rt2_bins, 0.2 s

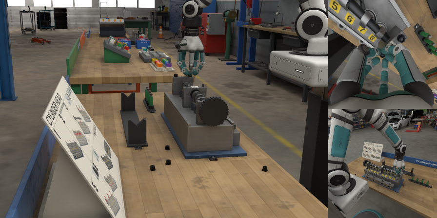R 451 -228 194, 0 0 -100, -18 -98 0, 16, tips 0 -17 145, 14 -10 145, 13 7 144, -3 17 145, -19 2 146. Base. Camera 825 1316 466, -16 -95 -26, -99 17 1

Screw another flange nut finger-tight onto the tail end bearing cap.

0 128 128 128 128 128 128 222 128 128 128 129 130 129 127 130 129 126 127 128 129 126 128 128 128 128
